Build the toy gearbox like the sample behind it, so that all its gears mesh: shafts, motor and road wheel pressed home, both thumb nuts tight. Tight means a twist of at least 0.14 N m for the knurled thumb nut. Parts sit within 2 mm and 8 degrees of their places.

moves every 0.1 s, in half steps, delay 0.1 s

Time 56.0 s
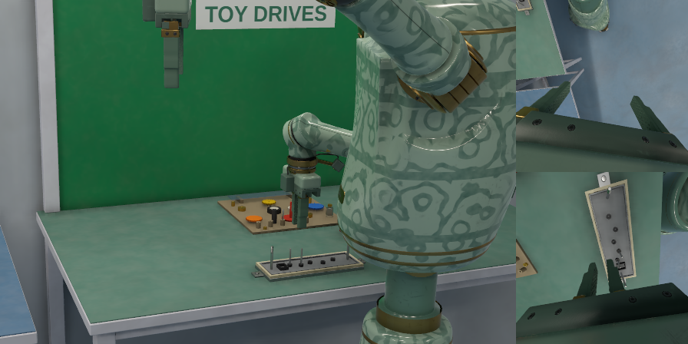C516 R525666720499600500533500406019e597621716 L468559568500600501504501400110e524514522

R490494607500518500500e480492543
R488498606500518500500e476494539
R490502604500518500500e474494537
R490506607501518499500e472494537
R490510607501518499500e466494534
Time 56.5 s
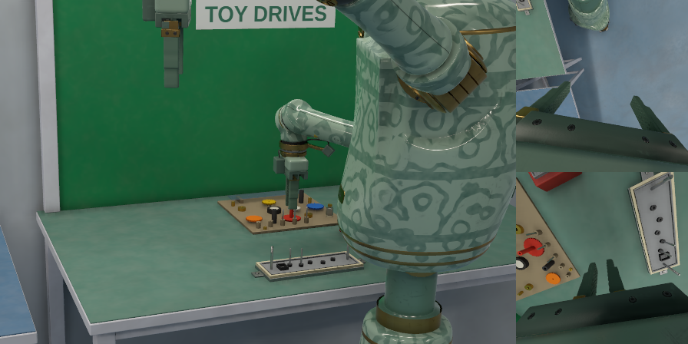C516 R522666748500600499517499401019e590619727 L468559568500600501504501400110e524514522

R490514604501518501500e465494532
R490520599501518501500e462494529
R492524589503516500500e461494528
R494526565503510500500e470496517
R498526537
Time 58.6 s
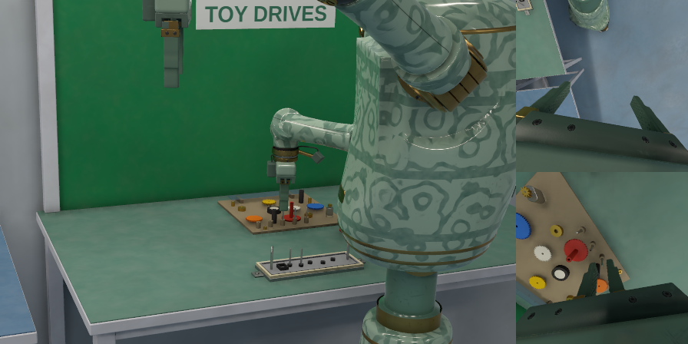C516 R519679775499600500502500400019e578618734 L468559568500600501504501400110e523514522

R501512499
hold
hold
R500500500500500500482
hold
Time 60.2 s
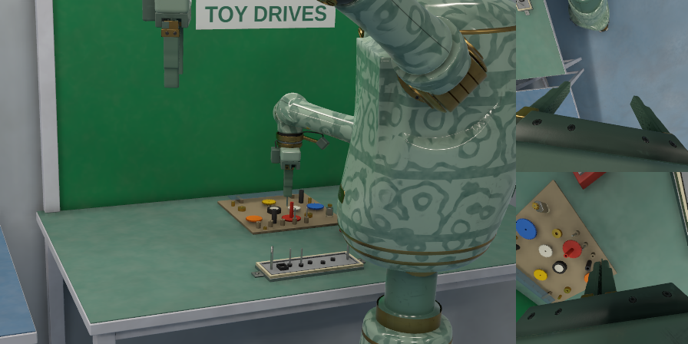C516 R522665763499600500507500400003e587618731 L468559568500600501504501400110e523514522

R531490401497484500500e553502460
R533500399497486500500e550504454
R530504399499484499500e546502450
R530508399499484499500e542502445
R530510399499484501500e542500440
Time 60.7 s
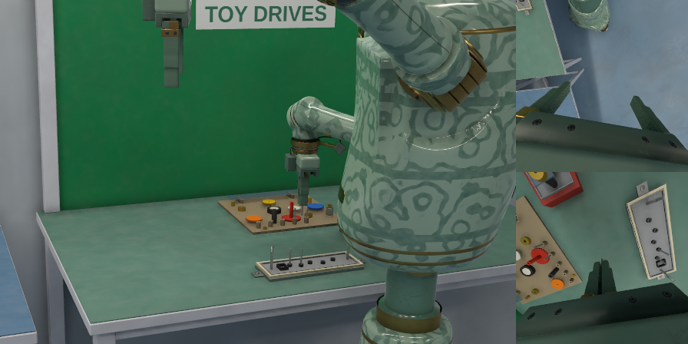C516 R531664737500600500522500402003e601618719 L468559568500600501504501400110e523514522

R531516401499484501500e541498438
R530518402499486499500e538494441
R528524409499486499500e533490448
R525528420500486500500e532486457
R515528445499490501500e521490473
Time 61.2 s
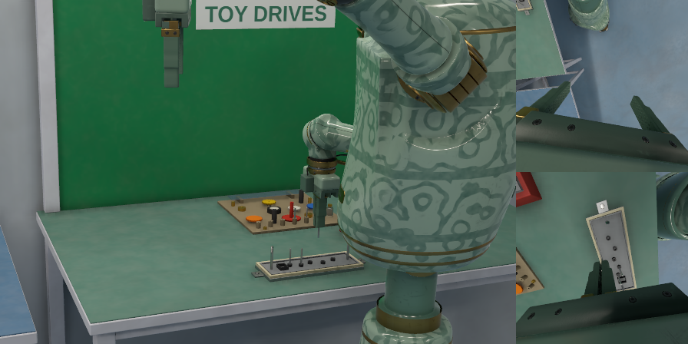C516 R539670712500600500535500406003e611616704 L468559568500600501504501400110e523514522

R508526471
R505518487
R503510497
hold
hold
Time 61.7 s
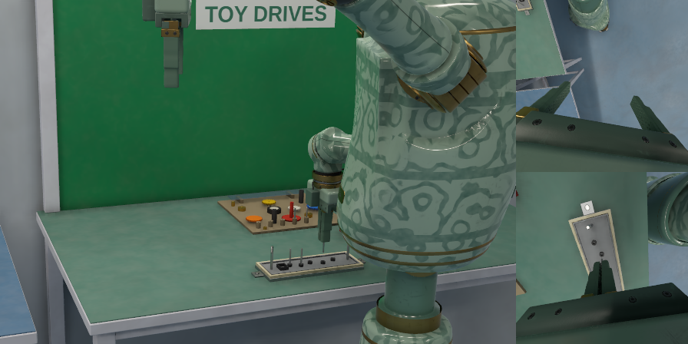C516 R540674708499600499537500407003e613615702 L468559568500600501504501400110e523514522

R500500500
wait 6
R500516500
R501532501
R501530501
R500518500
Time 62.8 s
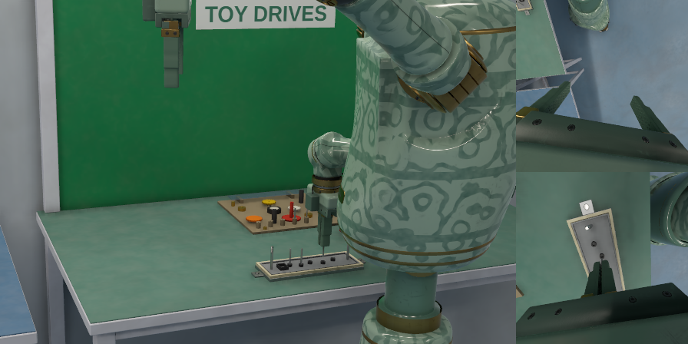C516 R540678709499600499537500407003e612616703 L468559568500600501504501400110e524514522

hold
hold
R500502500
hold
R503500500
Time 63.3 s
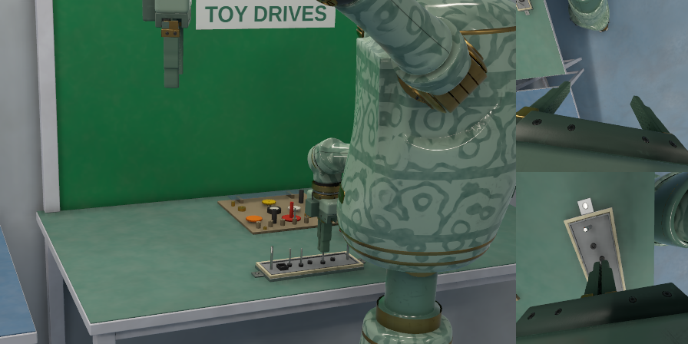C516 R540680708499600499537500407003e612616703 L468559568500600501504501400110e524514522

R503508500
R500514500
hold
R500510500
hold
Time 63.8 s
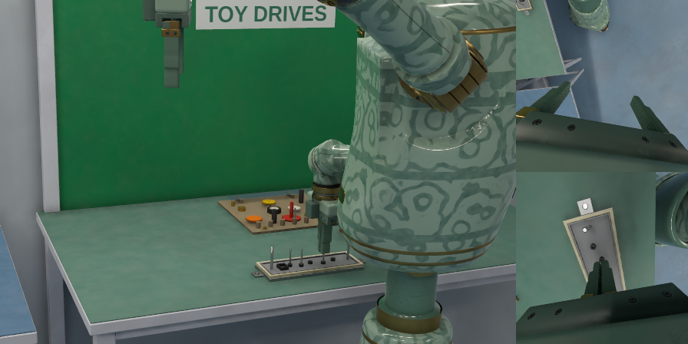C516 R540681708499600500537500407003e612616703 L468559568500600501504501400110e523514522

hold
R500504500500500500510
R500498500
R500494500
hold
hold
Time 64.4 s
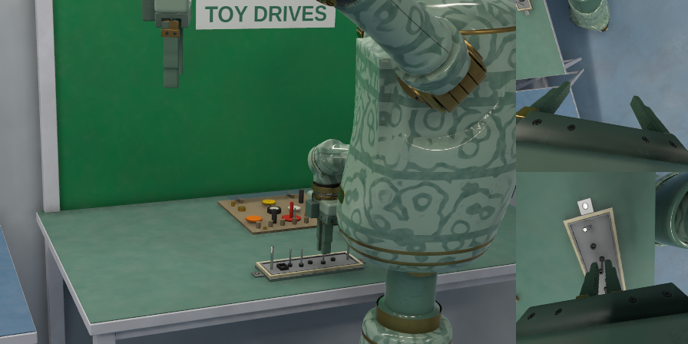C516 R540680708499600500537500407013e613616703 L468559568500600501504501400110e524514522

hold
hold
R500496500
R499488501
R498468507
R496450517500502500500
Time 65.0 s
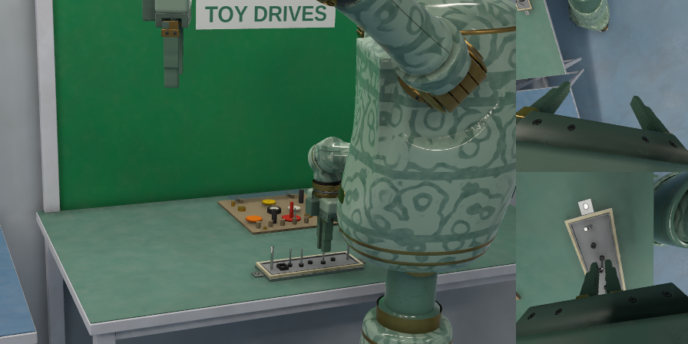C516 R540677709499600500537500407013e613615703 L468559568500600501504501400110e524514522

R492446545500510500500
R487450574500518500506
R483466594499524499500
R481480604499524499500e463512548
R481490607501524499500
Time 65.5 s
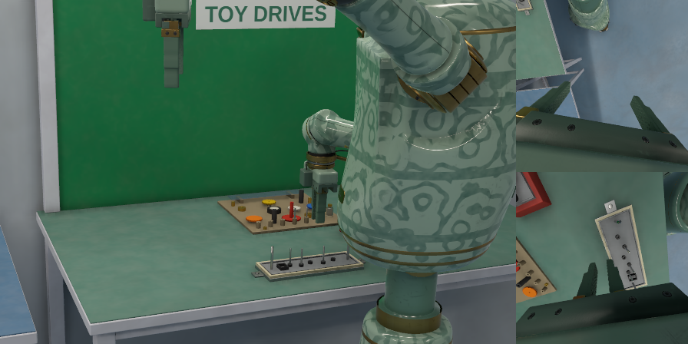C516 R536666729499600499521499402019e607617712 L468559568500600501504501400110e524514522

R483496605503524500500
R483500605501524501500e462502551
R481504607500524500500e457502548
R481510604501524499500e454502545
R481514604503524500500e451500542
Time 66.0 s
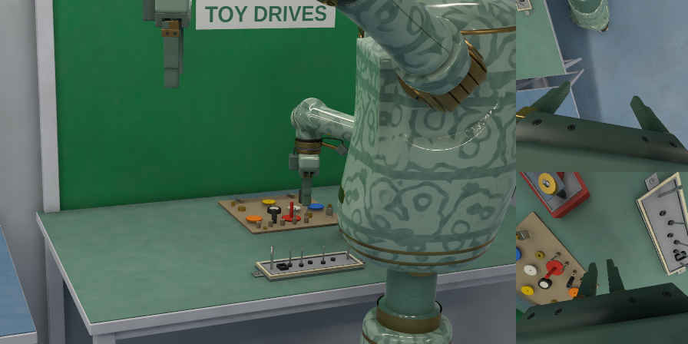C516 R531667757500600499498499400019e595618725 L468559568500600501504501400110e524514522

R483518600503524500500e449500539
R485522590503522500500
R489526565503514500500
R494526538
R499520517
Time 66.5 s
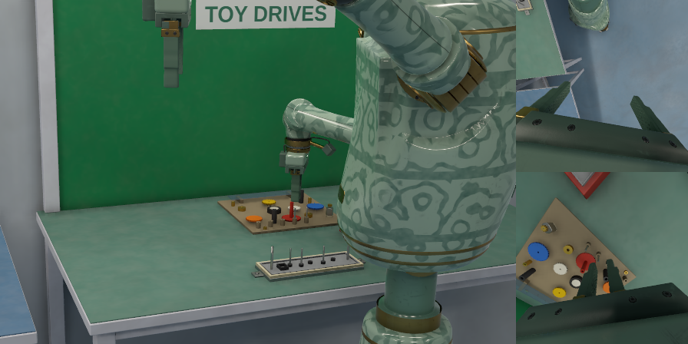C516 R526673778499600499483499402019e584617733 L468559568500600501504501400110e524514522

R501512504
R500506500500500500500
hold
hold
hold
hold
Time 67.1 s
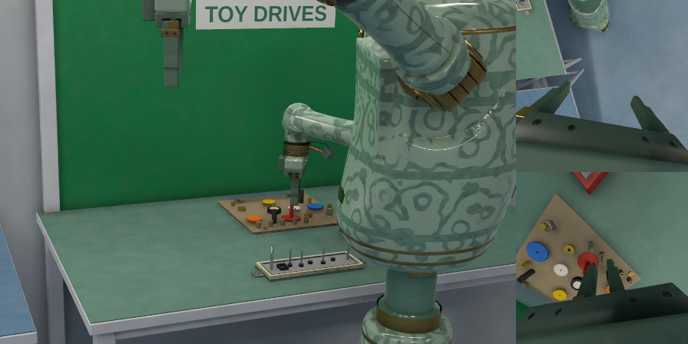C516 R526675778499600499483499401019e583618733 L468559568500600501504501400110e524514522

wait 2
R501508499
R503518497
R501526499
R500528500
R500520500
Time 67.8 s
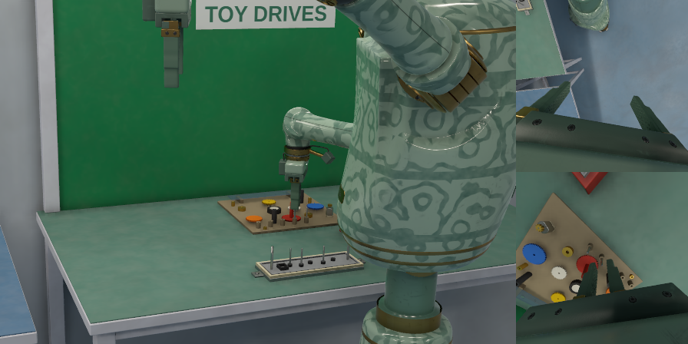C516 R527679778500600499483499401019e583618733 L468559568500600501504501400110e524514522

R501510499
R501504499
hold
hold
R501500501500500500481
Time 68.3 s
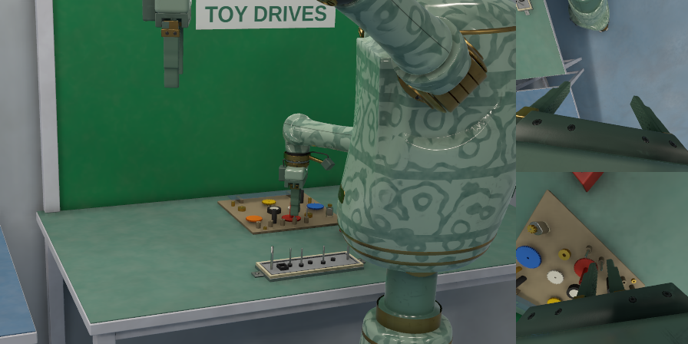C516 R527681778500600499483499401019e582619732 L468559568500600501504501400110e524514522

hold
R500498500
hold
hold
hold
R500480500
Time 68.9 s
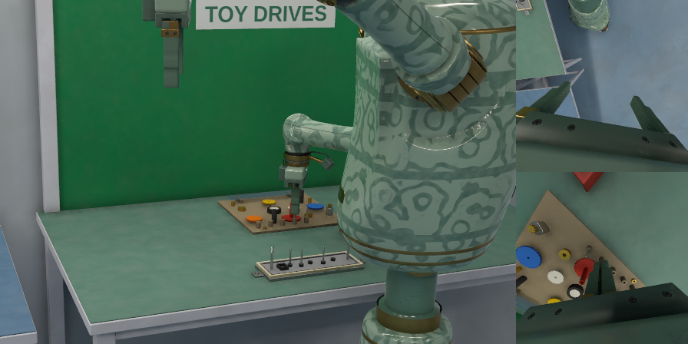C516 R527681778500600499483499401003e582619732 L468559568500600501504501400110e524514522

R500458497
R502438485e516496499
R503428468500498500500
R505440441500490500500
R506458415499480499500
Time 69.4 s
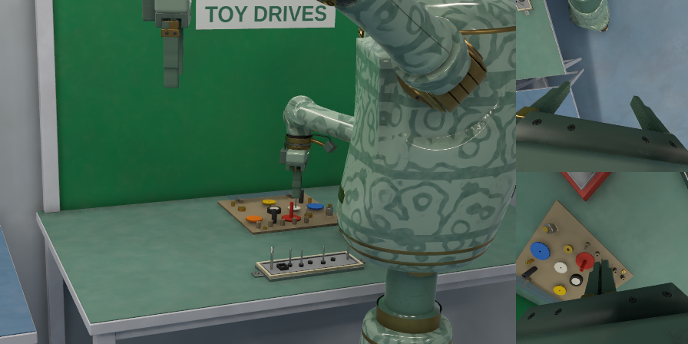C516 R527666771499600501486500401003e588617731 L468559568500600501504501400110e524514522

R507478401497476500500e538502468
R507490396497474500500e536506459
R507498396497474500500e533506459
R507504396499476499500e530506459
R507508396499476499500e526508454
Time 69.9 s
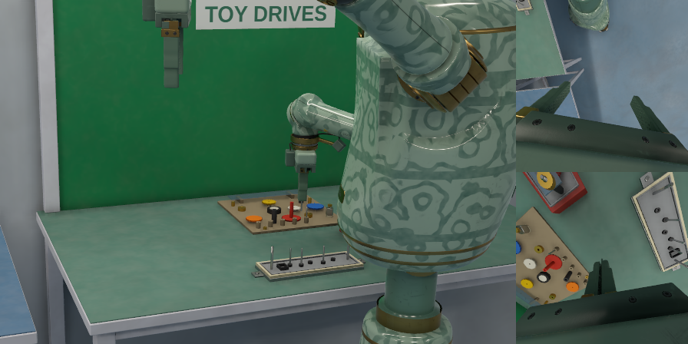C516 R530663744499600500509500400003e598618721 L468559568500600501504501400110e523514522

R507512396499474501500e523506451
R507516396499474501500e523506451
R509518397499476499500e519504453
R508522406499476499500e517502457
R508528417499476501500
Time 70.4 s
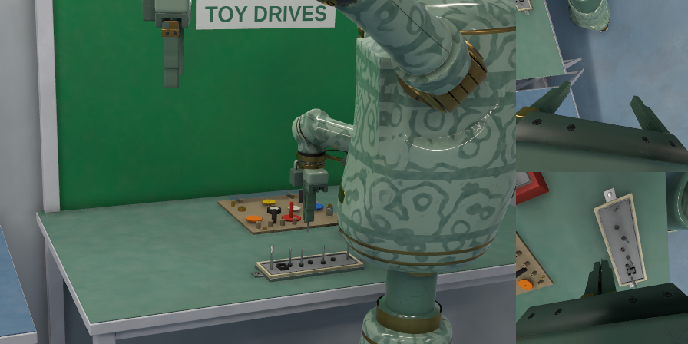C516 R532668717500600500532500405003e604620709 L468559568500600501504501400110e523514522

R504528442499486501500
R503526468
R501518486
R500510497
R500504500
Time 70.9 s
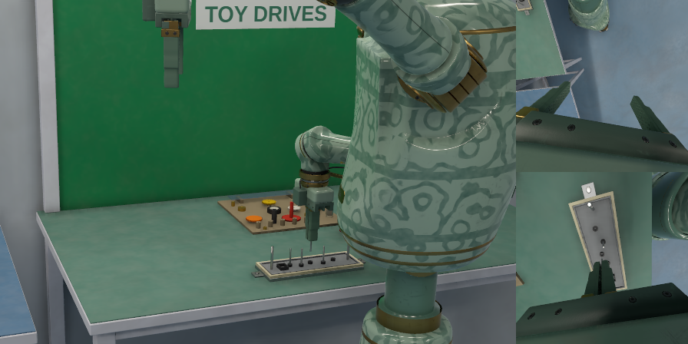C516 R533674708499600499537500407003e606620705 L468559568500600501504501400110e524514522

hold
hold
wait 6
R501518501500498500500
R501534501
R500530500
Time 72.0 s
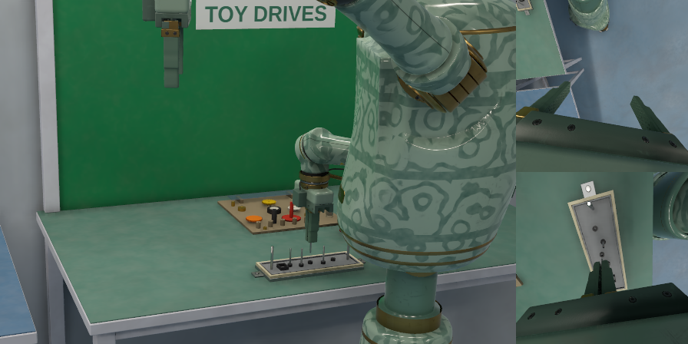C516 R533676708500600499538500408003e606619706 L468559568500600501504501400110e524514522

R500518500
hold
hold
hold
hold
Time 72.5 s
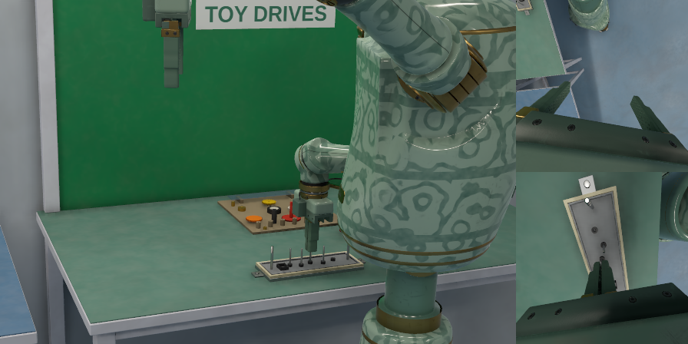C516 R533680708499600499538500408003e606619707 L468559568500600501504501400110e524514522

R501508499
R501514499
R500512500
R500510500
hold
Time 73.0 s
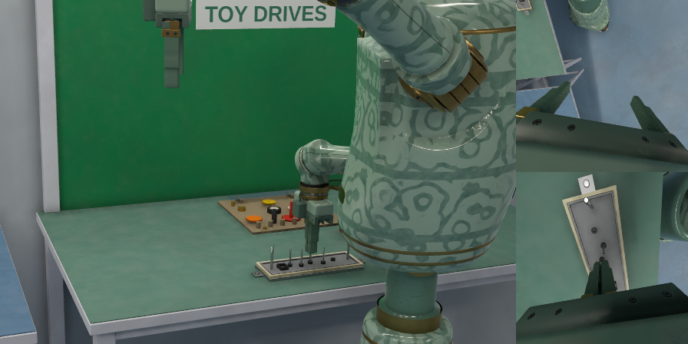C516 R533681708499600500538500408003e606619707 L468559568500600501504501400110e523514522

hold
R500504500500500500510
R500500500
R500498500
hold
hold
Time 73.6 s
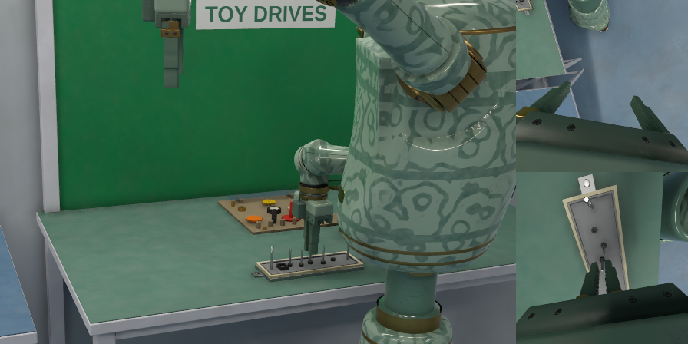C516 R533681708499600500538500408013e606619707 L468559568500600501504501400110e524514522

hold
hold
R500492500
R501480501
R501458510
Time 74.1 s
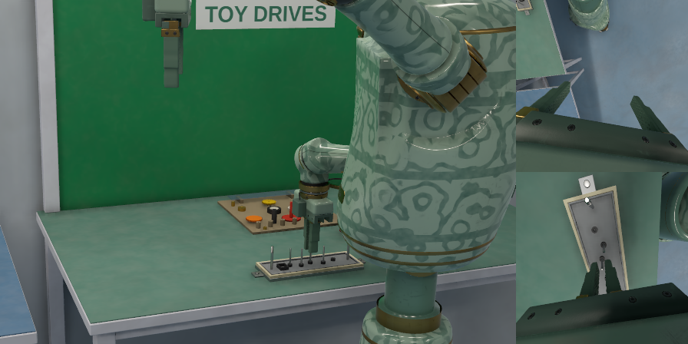C516 R533679708499600500538500408013e606619707 L468559568500600501504501400110e524514522

R500440524500498500500
R502444550500486500500
R502460574500472500506e500484559
R502474588500466500500e498476569
R505484591500466500500e500472568
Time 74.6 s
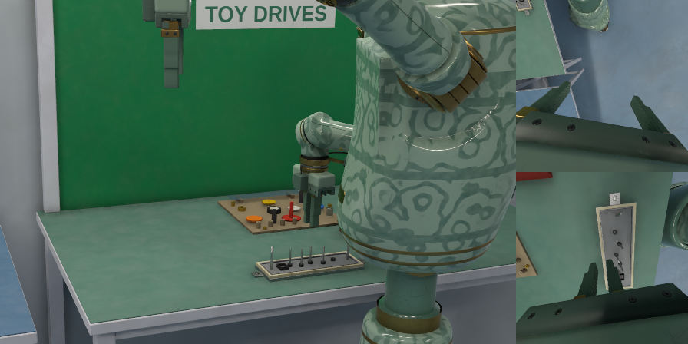C516 R533666723499600499553500415019e606616718 L468559568500600501504501400110e524514522

R506490592501466499500e500470562
R505496591500466500500e496474552
R503498592500464500500e494476544
R504502594500464500500e491480538
R504504594501466499500e489484535
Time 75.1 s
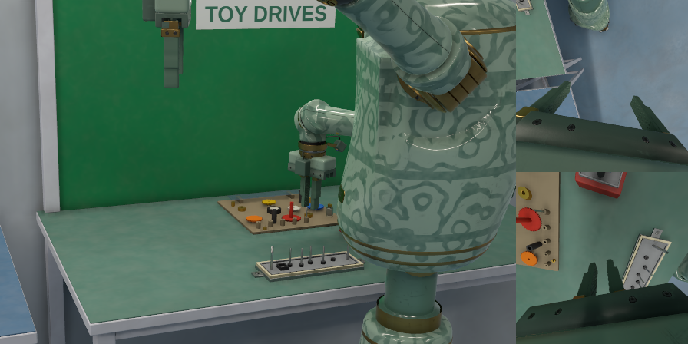C516 R534665748499600499578500437019e605609732 L468559568500600501504501400110e524514522

R505508591503466500500e486488532
R503510589501464501500e483490529
R503514589500464500500e476492527
R503518586500466500500e472496526
R504522578501468501500
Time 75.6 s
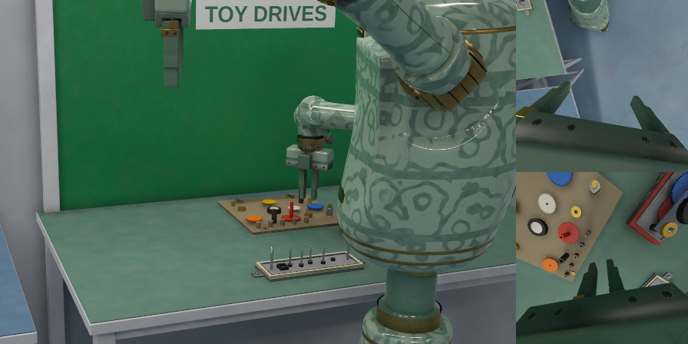C516 R534669772500600498594500465019e598606740 L468559568500600501504501400110e524514522

R503524557503480500500
R503524536503492500500
R504520516
R501512504
hold
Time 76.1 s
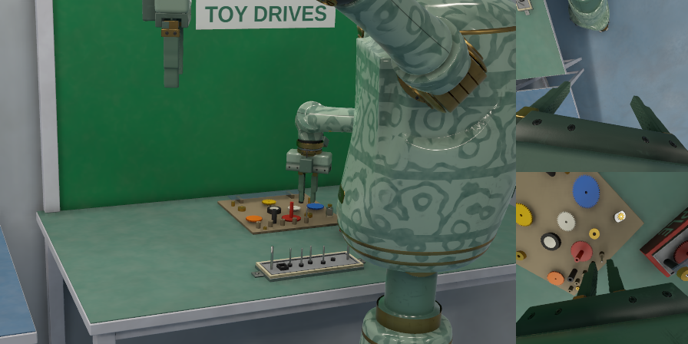C516 R535674781499600499597501474019e594607742 L468559568500600501504501400110e524514522

hold
hold
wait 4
R500510500
R500520500
R500526500
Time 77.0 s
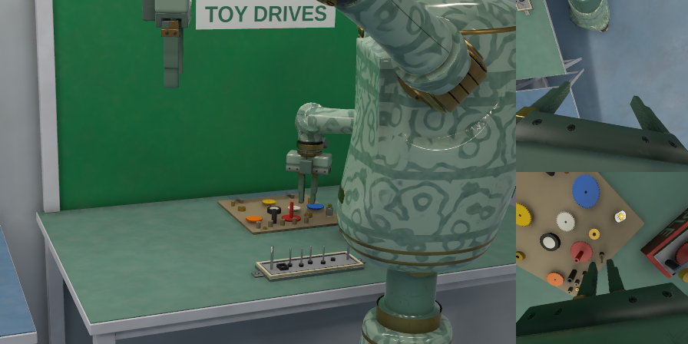C516 R535676781499600500597501474019e594608741 L468559568500600501504501400110e524514522

R500526500
R500520500
R500512500
hold
hold
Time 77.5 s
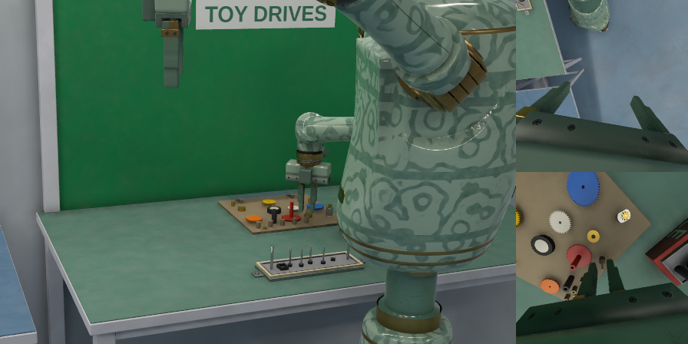C516 R534681781499600500597501474019e592609740 L468559568500600501504501400110e524514522

R501498499500500500482
hold
hold
hold
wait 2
R500480500
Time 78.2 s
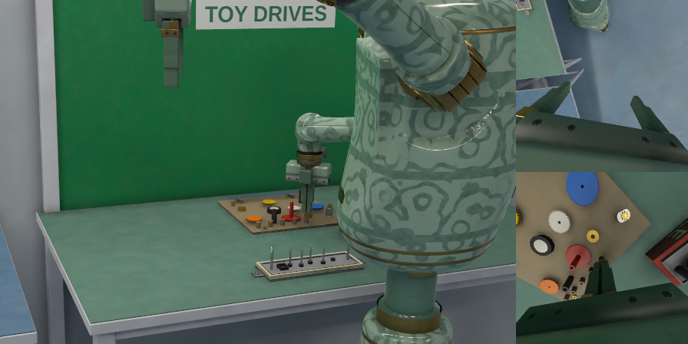C516 R535681781499600500597501474003e592609740 L468559568500600501504501400110e524514522

R501458499e513490505
R502438487e521482505
R504430472500502500500e532476506
R509442448499514499500e538480495
R512462427499528499500e540492482
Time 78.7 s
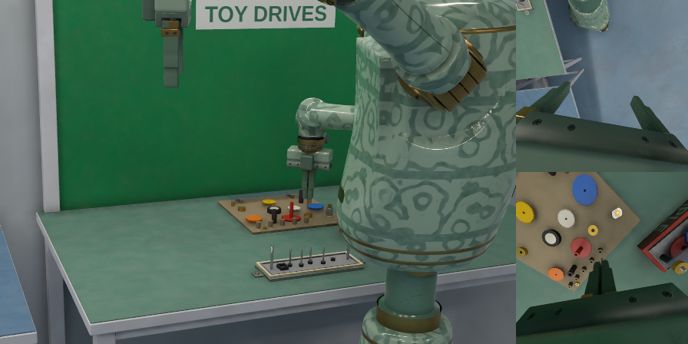C516 R535668777499600501596501472003e600605741 L468559568500600501504501400110e523514522

R513478417499534499500e539498472
R514488414497534500500e537502466
R515496413499534501500e533504462
R515500413500536500500e530508459
R514504411497536500500e525510456
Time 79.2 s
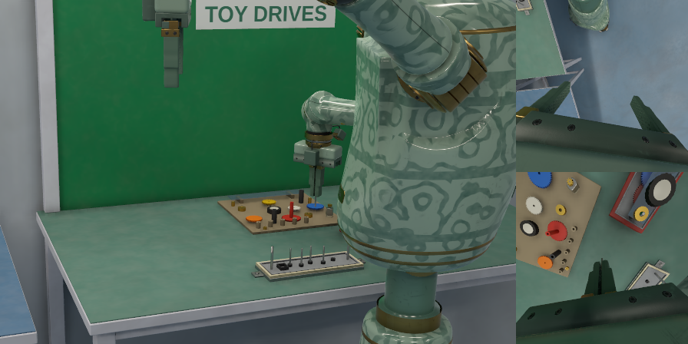C516 R539663755499600500583501444003e609606731 L468559568500600501504501400110e523514522

R512506413497534500500e522512453
R514508414500534500500e521516446
R514512414500534500500e517518438
R512514416497534500500e516518431
R512518418499534499500
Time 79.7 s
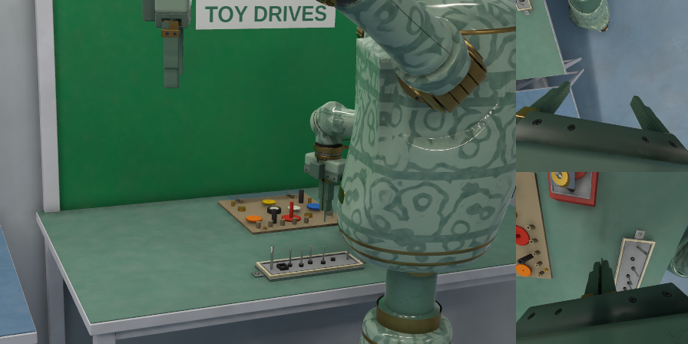C516 R543665732499600500561500421003e615610715 L468559568500600501504501400110e523514522

R513522423500534500500
R510524431500532500500
R509526451500520500500
R504524472
R503518489
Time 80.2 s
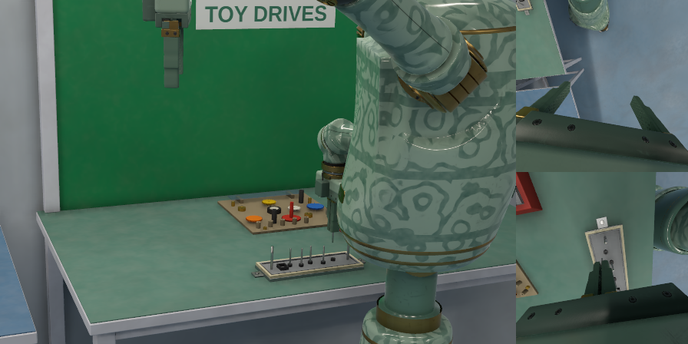C516 R546672714500600500539500408003e618612700 L468559568500600501504501400110e523514522

R500510497
R500504500
hold
hold
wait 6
R500516500e497502494
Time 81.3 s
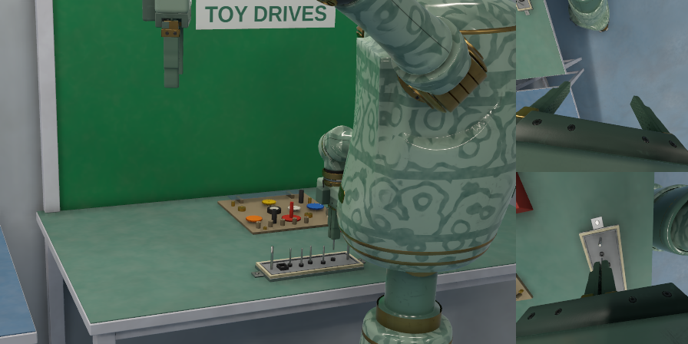C516 R546674713500600500539500408003e618612700 L468559568500600501504501400110e523514522

R501532501e496504496
R500530500e497504497
R500518500
hold
hold
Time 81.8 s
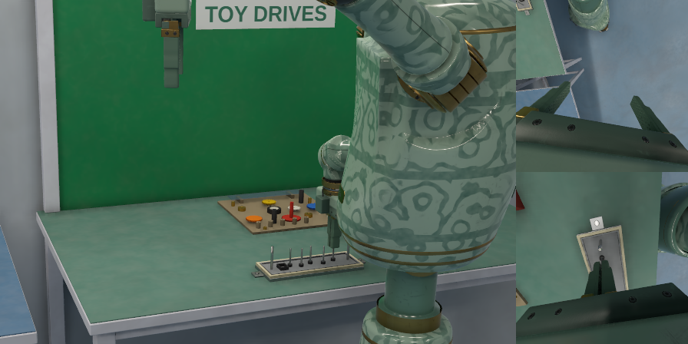C516 R546680714500600500539500408003e617613700 L468559568500600501504501400110e524514522

hold
R501508499
R501514499
R500512500
hold
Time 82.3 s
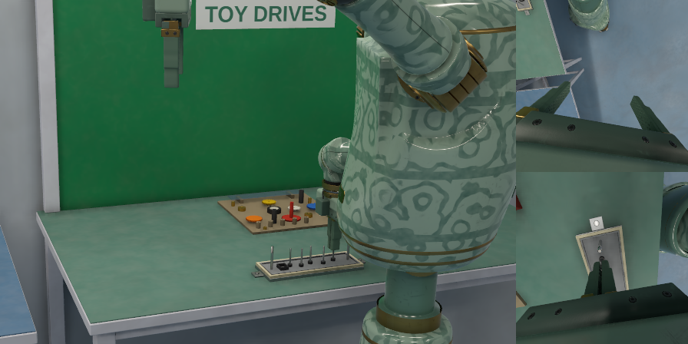C516 R546681714499600500539501408003e617613700 L468559568500600501504501400110e523514522

hold
hold
R500504500499500501510
R500498500
hold
hold
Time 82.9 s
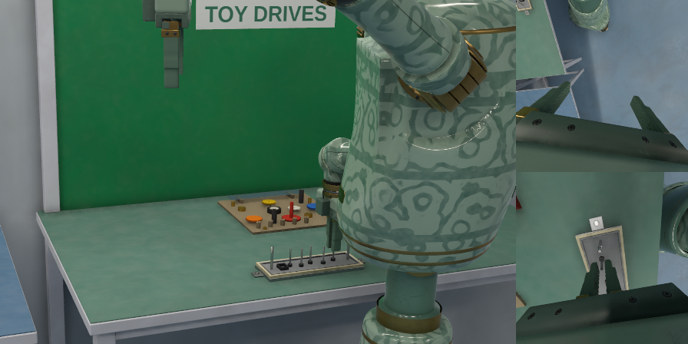C516 R546680714499600500539500408013e617612700 L468559568500600501504501400110e524514522

hold
R500484500
R501466504
R502446520
R504436540499498499500
